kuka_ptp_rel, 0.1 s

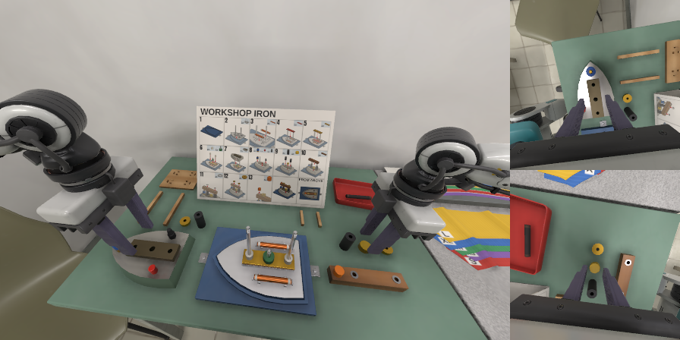R joints 99 58 -97 116 -86 88 -32, 406 -247 45, 0 0 -100, -100 -1 0, 38. L joints 127 72 -114 132 -74 91 -31, 318 286 102, -1 0 -100, 100 1 -1, 50. Torso joints 264. Base. Camera 155 10 444, 77 9 -63, 12 -99 0

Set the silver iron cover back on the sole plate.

L: PTP_REL {A1 -1.80, A2 0.15, A3 -0.79, A4 0.48, A5 -2.13, A6 -1.52, A7 0.24}
